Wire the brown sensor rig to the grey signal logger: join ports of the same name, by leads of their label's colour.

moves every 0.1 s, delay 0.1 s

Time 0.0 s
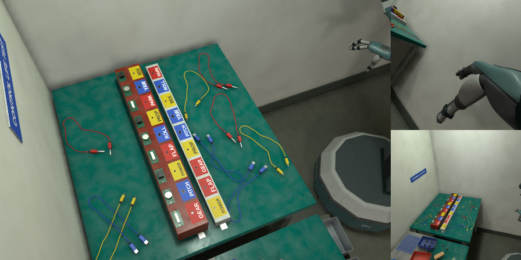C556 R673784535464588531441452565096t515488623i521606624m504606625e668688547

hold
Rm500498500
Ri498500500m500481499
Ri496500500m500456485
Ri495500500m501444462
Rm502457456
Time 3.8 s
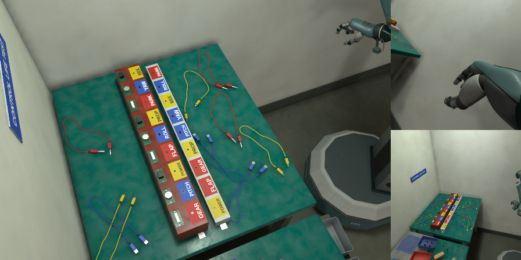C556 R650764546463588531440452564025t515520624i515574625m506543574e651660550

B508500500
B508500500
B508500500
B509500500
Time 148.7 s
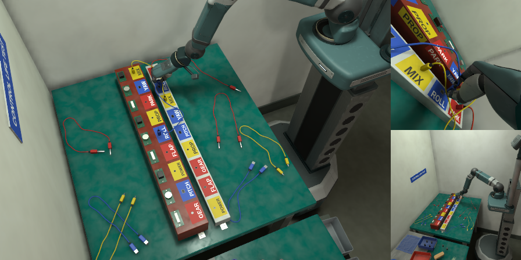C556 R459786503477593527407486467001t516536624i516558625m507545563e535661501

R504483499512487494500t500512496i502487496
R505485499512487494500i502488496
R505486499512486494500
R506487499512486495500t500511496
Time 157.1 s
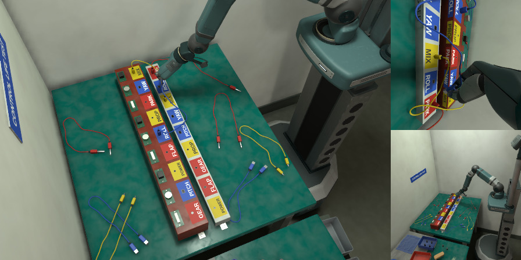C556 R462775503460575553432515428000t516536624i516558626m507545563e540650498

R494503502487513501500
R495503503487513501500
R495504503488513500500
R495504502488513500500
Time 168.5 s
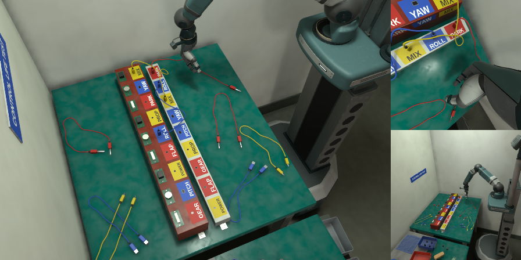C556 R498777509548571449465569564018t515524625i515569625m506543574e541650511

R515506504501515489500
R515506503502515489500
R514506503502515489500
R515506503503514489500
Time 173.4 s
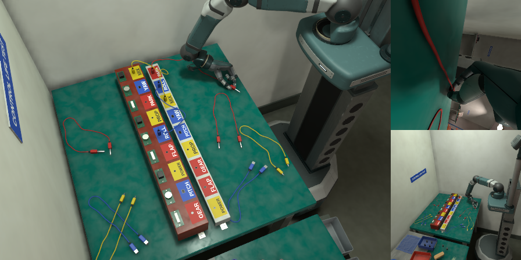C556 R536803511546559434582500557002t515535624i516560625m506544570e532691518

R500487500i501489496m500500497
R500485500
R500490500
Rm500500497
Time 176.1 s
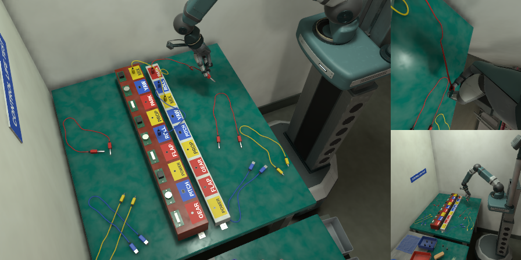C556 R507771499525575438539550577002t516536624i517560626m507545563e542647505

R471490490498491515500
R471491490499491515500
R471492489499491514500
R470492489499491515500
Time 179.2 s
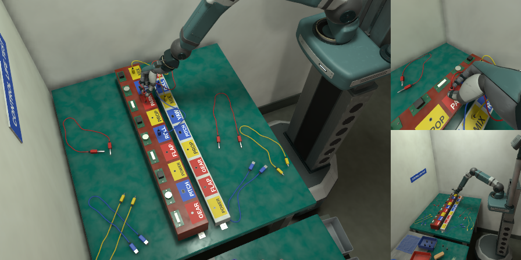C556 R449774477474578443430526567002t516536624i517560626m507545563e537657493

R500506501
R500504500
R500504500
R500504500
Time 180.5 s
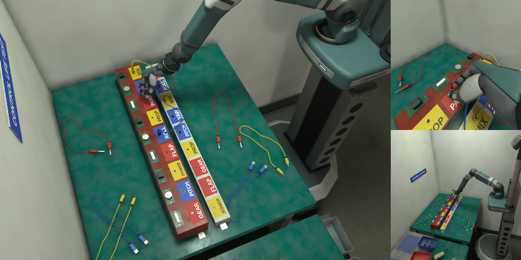C556 R448778477472578443430524567001t515536624i516559626m507545563e536660493

R501506500i504474488
R500507500
R500508499
R501508499
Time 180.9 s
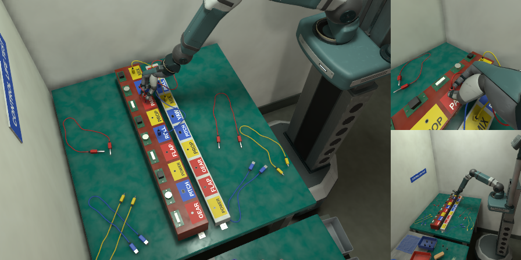C556 R448780477472577443430524567001t515536624i516559625m507545563e535662493

R502508500
R502510500
R501511499
R501513499
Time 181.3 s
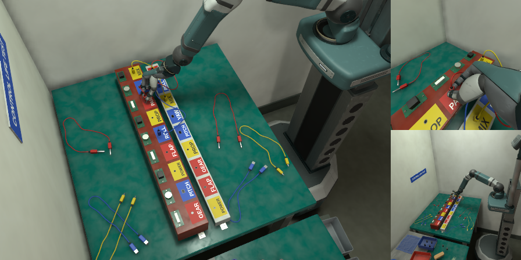C556 R448781478471577443429523567001t517536624i516558625m507545563e534663493

R502512499
hold
hold
hold
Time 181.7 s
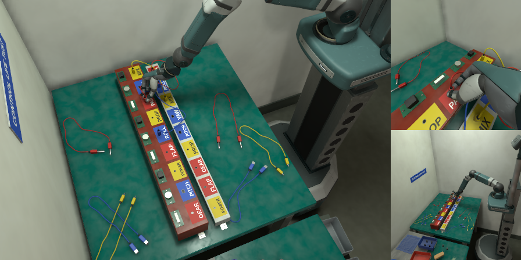C556 R448783478472577443430523567001t517535624i516558625m507545563e534665493

R501508499
R502509499
R502509499
R501510499
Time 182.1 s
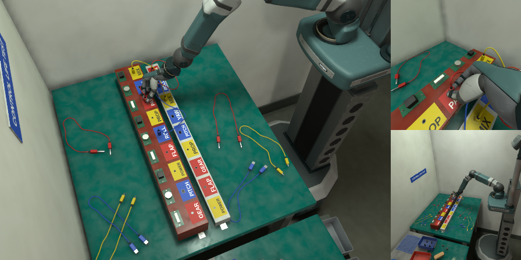C556 R448784478471577443429523567001t517535624i516558625m507545563e534665493

hold
R500509498
R501509497
R503509497
R504510498
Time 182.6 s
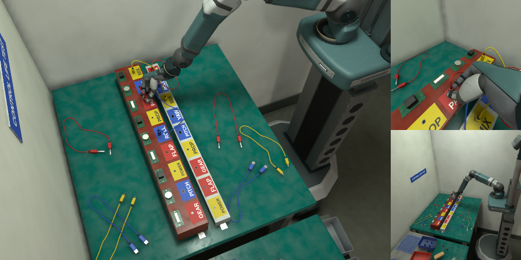C556 R448784478471577443429523567002t518535624i516557625m507545563e534666493

R504510499
R504510500
R503510501
R501510501
R500510500
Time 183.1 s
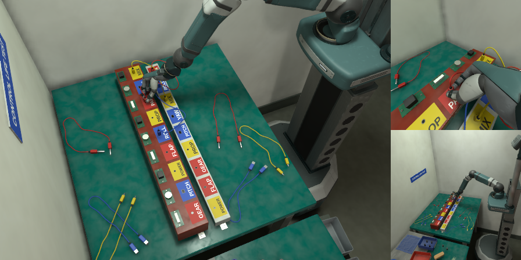C556 R448784478471577443429523567002t518535624i516557625m507545563e534666493

R501510499
R502510498
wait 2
R502512499
R502513499
hold
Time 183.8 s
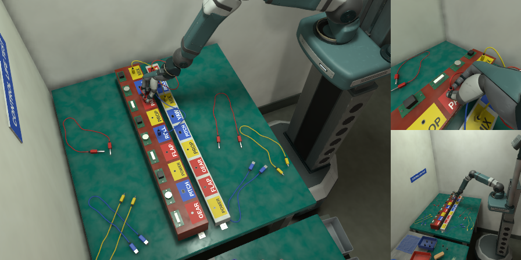C556 R448784478471577443429523567002t518534624i516556624m507545563e534666493

hold
R502508499
R502503499t500527489i504478490
R502503499t499519493i503485494m500500502
Rt498504498i500499499m500500504
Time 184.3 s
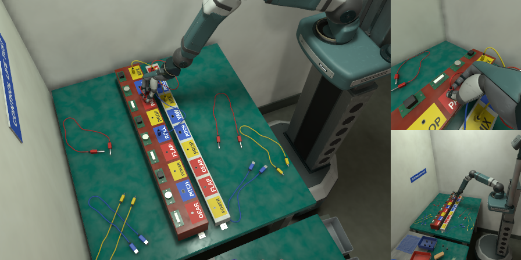C556 R448784478472577443430523567002t518534624i516557625m507545563e534665493

Rt497493500i498509500m500497508
Rt497491500i498510500m500499509
R501503500t497491501i498510501
Rt499496500i498510501
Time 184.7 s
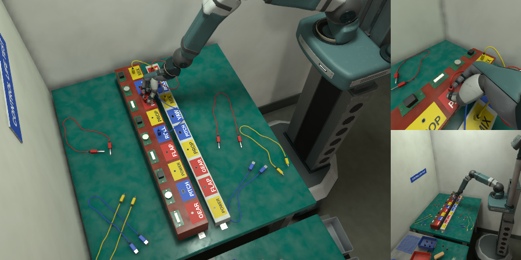C556 R448784477472578443430524567007t516530624i516561624m507543570e534665493

Ri498510502m500500502
R500501501i498510502
R501495503i498511502
R503488506500501500500
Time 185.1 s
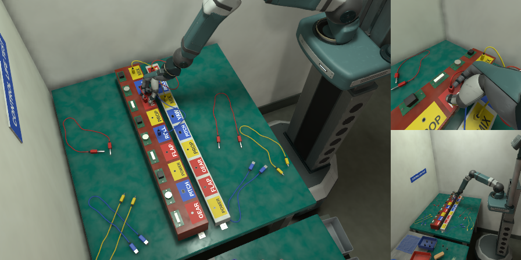C556 R449784477472578443430524567013t515526624i515564625m507543574e534665493

R504480509500502500500
R505474511500502500500
R506472511500502500500i500499500
R506474510500502499500i500497500
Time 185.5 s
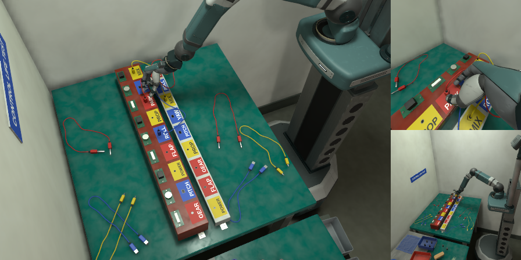C556 R450778481471577444431524568018t515526624i514574626m507543574e537657495

R503484506i501495499
Ri501495499
R500501500500500500500
R500501500i500498500
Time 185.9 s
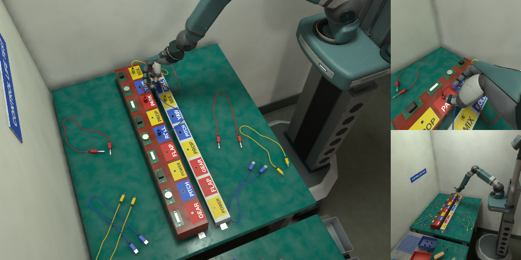C556 R452769484470578444432524570016t515526624i515570625m507543574e540651497

R500500500
R502494498499501498500t500504500i500496500
R505483495498502493500i500495500
R512476490497503488500
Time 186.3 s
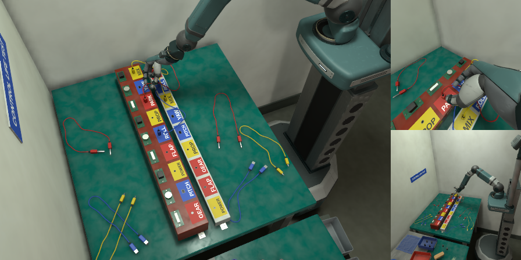C556 R452768484471578444433525570014t515526624i515567625m507543574e540650497

R521478483497503485500t501503499i501496499m500500499
R527483477497502483500t500501500i500499500m499500500
R532489472498502482500t500501500i500497500
R535494469498502482500t500504499i500494499m500500498
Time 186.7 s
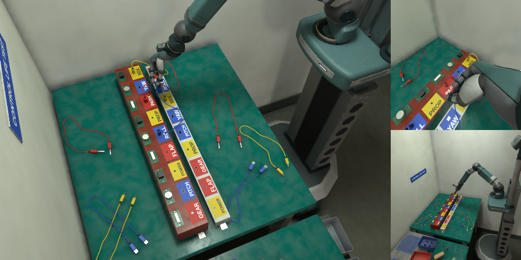C556 R461759477485580441443541571008t515531624i516562625m507543574e546640494

R537497468499501482500t500500501i500501500m500501500
R538500467501500482500
R538502466501500483500t500498501
R538505466502500484500m500500501
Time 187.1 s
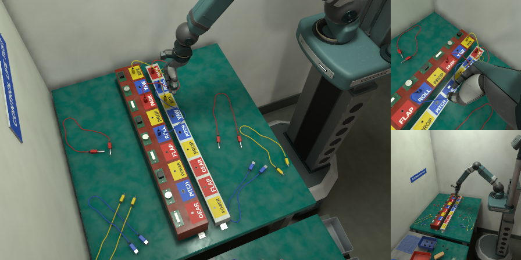C556 R476757466502580441456554572006t515532624i516560625m506544573e551636487

R538507467503499484500
R538508467505498484500
R537509467505498485500
R537510467506497485500
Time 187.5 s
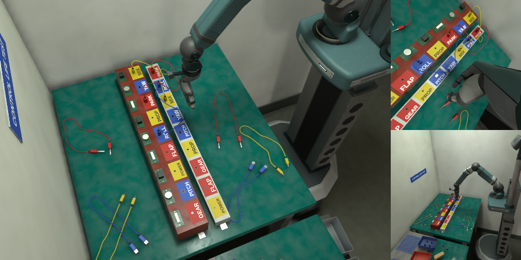C556 R495760450524580445471560574008t515531624i516563625m506544575e552636478

R537511468507497486500
R536512469508497487500
R536514470509496487500
R535515470510496487500
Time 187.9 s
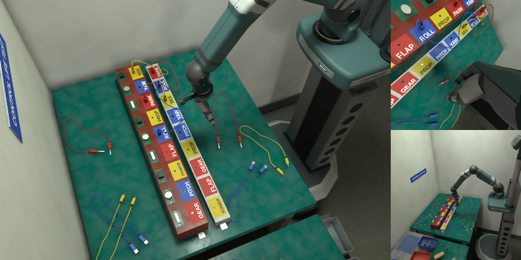C556 R511764437540579453480558579009t515530624i516563625m506544575e553642467

R535516470511496488500
R534518470511496490500
R534520470512495490500
R533522471513495490500
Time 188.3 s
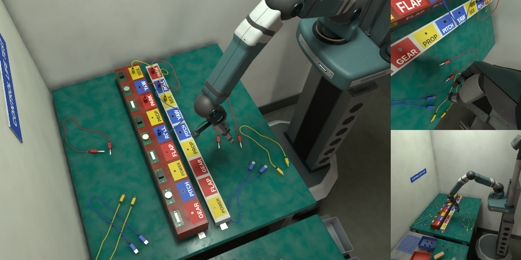C556 R527770424557576469484547587009t515530624i516563625m506544575e555653452

R531524472514495492500
R529527474514496493500
R526530477515497493500
R520532482514498494500
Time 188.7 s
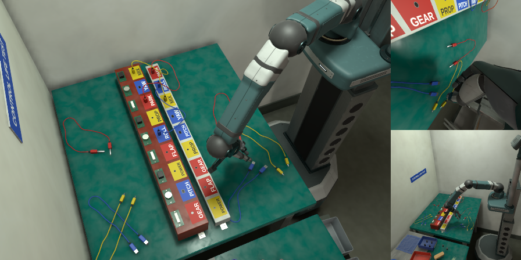C556 R545782410569572492482528594009t515530624i516563625m506544575e560673437

R512531489511499496500
R505523495508500497500
R501511499
hold
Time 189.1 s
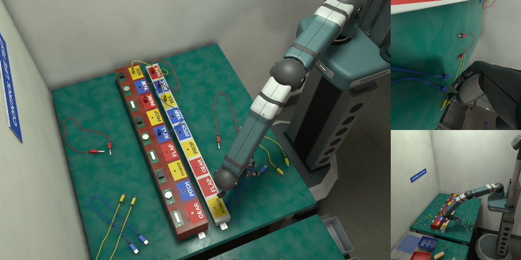C556 R552794405574567506482511598009t515530624i516563625m506544575e564701432

hold
hold
hold
hold
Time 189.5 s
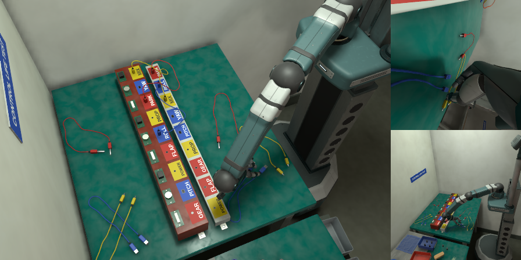C556 R552795405574567506482511598009t515530624i516563625m506544575e565702432

R499499500
hold
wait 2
R505503506
R511505511
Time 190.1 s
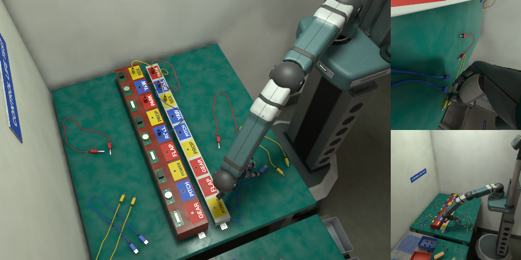C556 R551795405574567506482511598009t515530624i516563625m506544575e564702432

R512507511501499500500
R511509509
R508510507
R505510505
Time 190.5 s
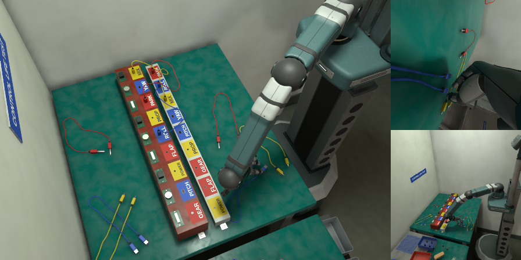C556 R556798409574567507481510598009t515530624i516563625m506544575e565698431

R503509502
R501506500
R501503498
R503502497500499500500
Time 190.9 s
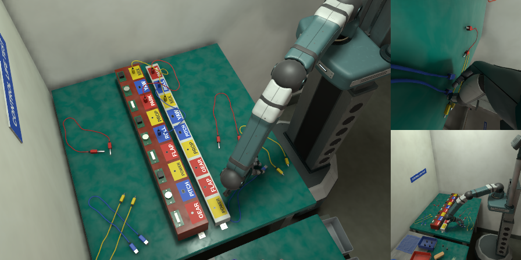C556 R557801411574567508481510598009t514530624i516563625m506544575e565700431

R505502496500498500500
R505502496t504500500
R503503497500499500500t504500500
R503503498500499500500
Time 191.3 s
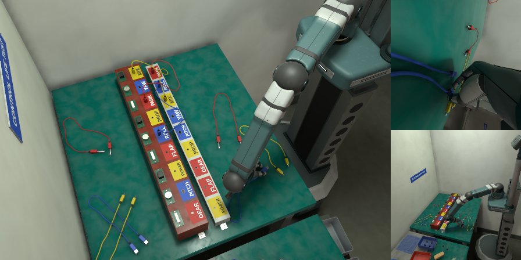C556 R559802409574567509479510597010t513529624i516563625m506544575e566700431

R503502498t504501500
R502501498t504502500
R501502498503501501500t504503500
R501502498506502501500
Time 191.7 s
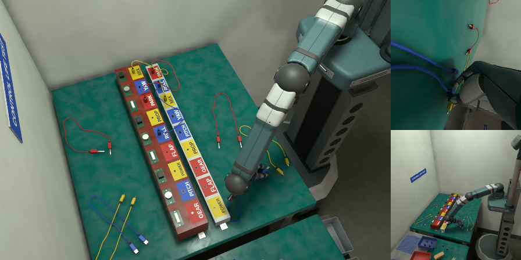C556 R560803408574567510478510597011t515528625i515564625m506544575e568702430

Rt502503499
R500501500502501500500t499501500i500499500
hold
Rt498505500i500495500
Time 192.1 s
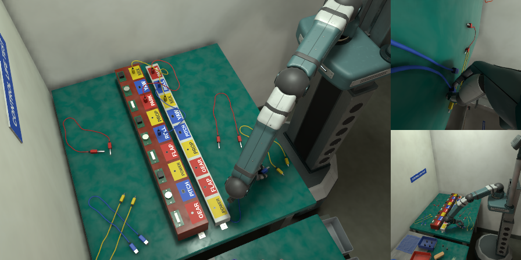C556 R560803407573567512480504598009t517530624i515564625m506544575e569707430

hold
Rt499506500i500495500
Rt500502499i501496499
Rt500505498i501492498m500500498
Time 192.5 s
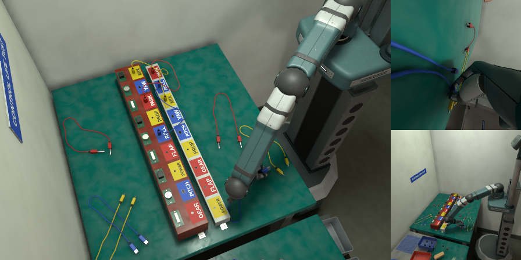C556 R560803408573567513480504598005t515533625i515562626m506544575e569707430

Rt501508497i502489496m500500497
hold
Rt501508498i502489497m500500497
Rm500500497
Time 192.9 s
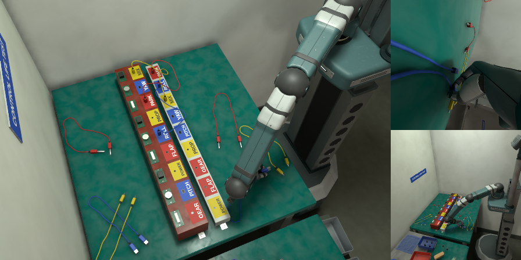C556 R561803408573567513480504598003t516535624i515561625m506544572e569707430

Rt500508498m500500497
Rm500500497
Rt500509497m500500497
Rt500510497i502489496m500500497
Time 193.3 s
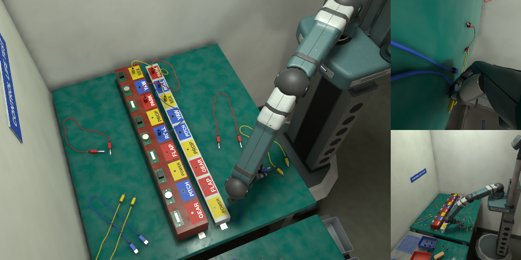C556 R560803408573567513480504598003t516535624i516560626m506544568e569707430

R499499500m500500497
R499496500m500500497
R500492500t499508498i501491498m500500497
R500487501t499505499i501495499
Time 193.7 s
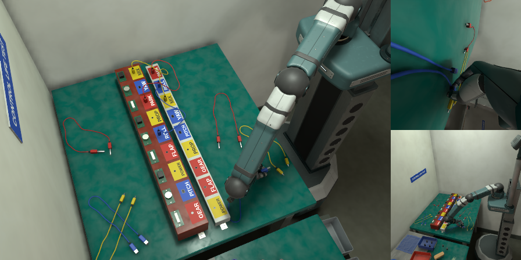C556 R560802408573567513480504598002t517535624i516559625m506545565e568706430

R500484500i501496499m500500501
R500489500t499505499
Rm500500502
Rm500500502
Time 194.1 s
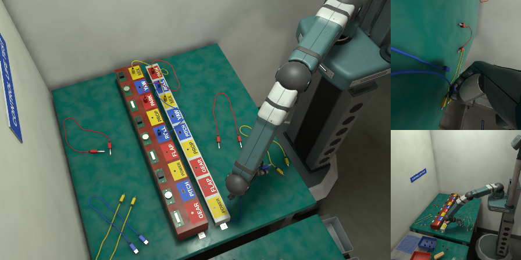C556 R560797408573567512480504598003t516535625i516560626m507544565e568699429

hold
R500499500499499499500
R499493501494496496500
R497487502490493493500
R495486504488492491500
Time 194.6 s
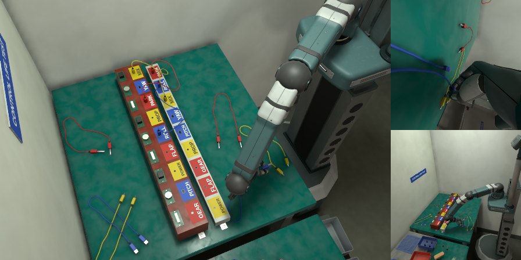C556 R560796408574566512479506598003t516535625i516560626m507544566e567697429

R494488505487491491500
R493490506487491491500
R492491506487491491500
R492493506487491492500
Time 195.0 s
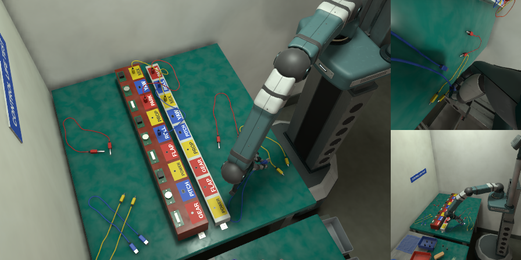C556 R558790410582556510468530590003t516535625i516560626m507544567e564687431

R491494506487491492500
R491495506487490492500
R491495506487490493500
R490496507487490493500
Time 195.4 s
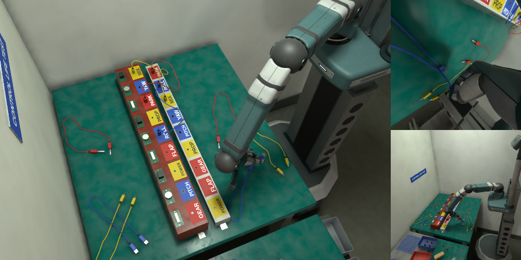C556 R554787412587547512462552577003t516535625i516560626m507544567e561681435

R490496507488490494500
R490497507488489494500
R490497506488489494500
R490498506488489495500
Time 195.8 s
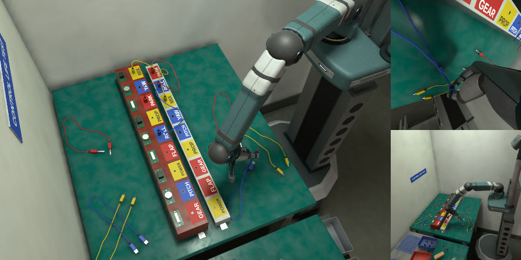C556 R550785415589542516458567561003t516535625i516560626m507544567e558677438

R490498507487488495500
R490498507487487495500
R489498507488488496500
R489499506489488496500
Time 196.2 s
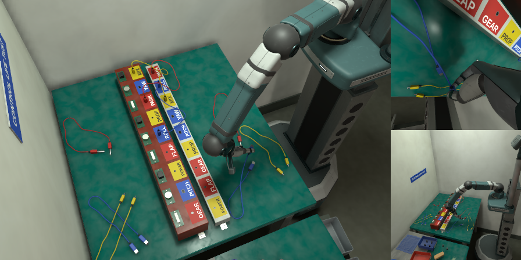C556 R546784419589538525455580539003t516535625i516560626m507544567e555674441

R490499507489487496500
R490499507488486497500
R490499506489486497500
R489499506489486497500
